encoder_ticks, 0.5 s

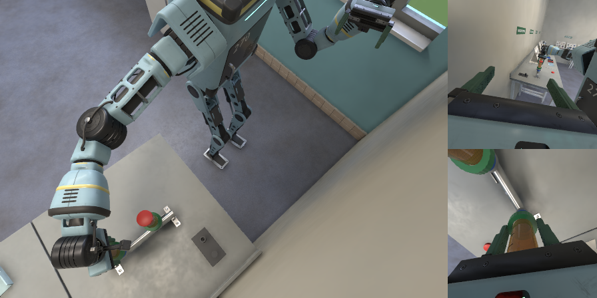R joints -24 75 46 52 -106 90 -109, 178 -827 138, 0 0 -100, 87 -50 0, 58. L joints 50 0 7 118 88 -98 150, 412 83 431, 7 -100 -7, -99 -6 -9, 110. Torso joints 501. Base. Camera 443 -631 941, -23 33 -92, 80 60 1
1776,2897,2572,2635,846,3067,811,58,2613,2049,2123,3389,3049,934,3759,110,501,0,0,2048

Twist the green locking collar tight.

1813,2880,2564,2634,820,3071,1532,53,2615,2048,2121,3389,3047,935,3760,110,500,0,0,2048
